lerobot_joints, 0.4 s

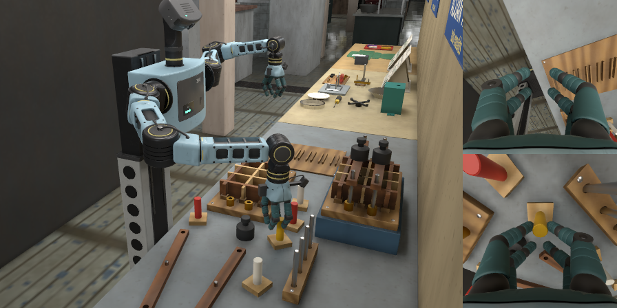R joints 76 52 -80 83 -98 88 -101, 535 -306 70, 0 0 -100, 66 -75 0, 17, tips 19 -16 132, 19 18 132, -19 13 131, -19 -14 131. L joints 79 117 -65 120 -78 101 -16, 272 498 217, 0 1 -100, 94 -35 0, 28, tips 18 22 131, 19 -22 131, -19 -22 131, -19 21 131. Torso joints 683. Base. Camera 797 -1253 693, -36 85 -39, 92 39 0
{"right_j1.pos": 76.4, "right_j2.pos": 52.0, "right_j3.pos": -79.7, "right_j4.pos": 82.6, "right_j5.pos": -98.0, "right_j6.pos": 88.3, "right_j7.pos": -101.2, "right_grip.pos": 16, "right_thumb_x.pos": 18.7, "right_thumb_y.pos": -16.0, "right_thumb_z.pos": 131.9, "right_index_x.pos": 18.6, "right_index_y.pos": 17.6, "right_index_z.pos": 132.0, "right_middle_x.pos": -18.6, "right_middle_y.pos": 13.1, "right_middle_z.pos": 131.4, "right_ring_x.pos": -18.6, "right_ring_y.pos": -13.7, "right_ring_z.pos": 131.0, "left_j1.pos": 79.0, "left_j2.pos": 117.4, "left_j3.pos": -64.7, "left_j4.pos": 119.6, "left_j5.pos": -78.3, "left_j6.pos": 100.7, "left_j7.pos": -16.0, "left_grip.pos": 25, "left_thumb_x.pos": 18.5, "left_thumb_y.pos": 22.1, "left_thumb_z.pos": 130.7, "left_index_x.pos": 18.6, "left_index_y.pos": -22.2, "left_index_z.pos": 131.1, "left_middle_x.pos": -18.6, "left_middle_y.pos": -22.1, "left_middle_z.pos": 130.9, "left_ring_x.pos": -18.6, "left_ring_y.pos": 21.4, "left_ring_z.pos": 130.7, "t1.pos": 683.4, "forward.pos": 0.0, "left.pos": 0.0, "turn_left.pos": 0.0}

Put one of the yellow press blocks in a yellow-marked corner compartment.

{"right_j1.pos": 77.4, "right_j2.pos": 52.2, "right_j3.pos": -79.3, "right_j4.pos": 83.0, "right_j5.pos": -97.5, "right_j6.pos": 89.6, "right_j7.pos": -101.0, "right_grip.pos": 0, "right_thumb_x.pos": 18.8, "right_thumb_y.pos": 7.5, "right_thumb_z.pos": 118.8, "right_index_x.pos": 18.6, "right_index_y.pos": -18.2, "right_index_z.pos": 109.9, "right_middle_x.pos": -18.6, "right_middle_y.pos": -18.7, "right_middle_z.pos": 111.3, "right_ring_x.pos": -18.6, "right_ring_y.pos": 17.2, "right_ring_z.pos": 111.5, "left_j1.pos": 79.0, "left_j2.pos": 117.5, "left_j3.pos": -64.8, "left_j4.pos": 119.6, "left_j5.pos": -78.3, "left_j6.pos": 100.7, "left_j7.pos": -16.0, "left_grip.pos": 25, "left_thumb_x.pos": 18.5, "left_thumb_y.pos": 22.5, "left_thumb_z.pos": 130.7, "left_index_x.pos": 18.6, "left_index_y.pos": -21.9, "left_index_z.pos": 131.0, "left_middle_x.pos": -18.6, "left_middle_y.pos": -21.9, "left_middle_z.pos": 130.8, "left_ring_x.pos": -18.6, "left_ring_y.pos": 21.6, "left_ring_z.pos": 130.9, "t1.pos": 683.4, "forward.pos": 0.0, "left.pos": 0.0, "turn_left.pos": 0.0}
